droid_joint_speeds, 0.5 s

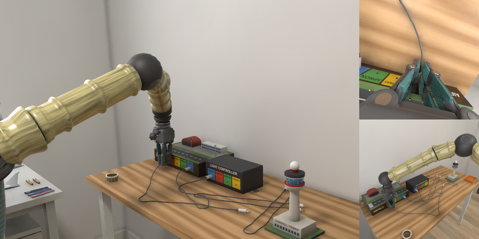R joints 111 14 45 72 -54 -63 53, 904 -57 39, -1 1 -100, 21 98 1, 10. Torso joints 561. Camera -357 -1248 594, 74 64 -21, 65 -76 -5

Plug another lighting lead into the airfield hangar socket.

[-0.05, -0.01, 0.03, -0.09, -0.01, -0.04, -0.04, 1.00, 0.002]
